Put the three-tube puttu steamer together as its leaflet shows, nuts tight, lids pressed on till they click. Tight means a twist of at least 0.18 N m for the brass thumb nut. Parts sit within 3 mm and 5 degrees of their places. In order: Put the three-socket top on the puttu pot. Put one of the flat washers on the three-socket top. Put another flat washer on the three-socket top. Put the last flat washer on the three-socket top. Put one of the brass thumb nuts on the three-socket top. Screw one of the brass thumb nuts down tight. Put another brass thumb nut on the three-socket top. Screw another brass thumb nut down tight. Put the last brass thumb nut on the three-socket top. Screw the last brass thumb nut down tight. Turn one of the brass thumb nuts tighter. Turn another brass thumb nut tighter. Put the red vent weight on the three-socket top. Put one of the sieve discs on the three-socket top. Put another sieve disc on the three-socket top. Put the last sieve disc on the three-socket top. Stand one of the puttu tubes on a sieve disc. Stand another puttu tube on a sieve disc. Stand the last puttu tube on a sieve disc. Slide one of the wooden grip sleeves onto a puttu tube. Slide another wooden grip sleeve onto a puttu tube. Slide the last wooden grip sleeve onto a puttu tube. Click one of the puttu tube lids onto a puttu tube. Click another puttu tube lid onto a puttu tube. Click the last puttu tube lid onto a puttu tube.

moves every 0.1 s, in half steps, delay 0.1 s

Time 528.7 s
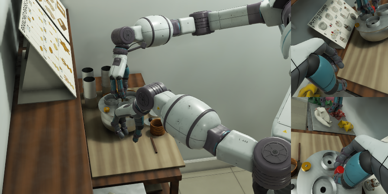C531 R478751669511599495460500408015t521541653i534575655m509576654e573703758 L489744582500600500581500441033t522469653i534416655m509416654e592699488

hold
hold
R500498500
R500500500
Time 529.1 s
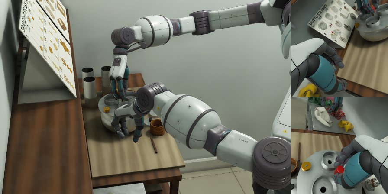C531 R478751669511599495460499409015t521541653i534575655m509576654e573703758 L489744582500600500581500441033t522469653i534416655m509416654e592699488

R500510500
R500518500
hold
R500504500
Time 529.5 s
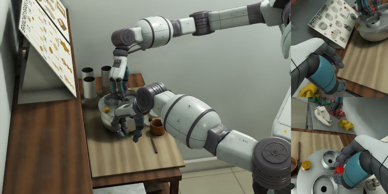C531 R478753669511599495460499409015t521541653i534575655m509576654e574704758 L489744582500600500581500441033t522469653i534416655m509416654e592699488

hold
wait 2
R500500500t501505499i499497499m500498499
Rt500501500i500499500m500499500
Rt500499500i500501500m500501500
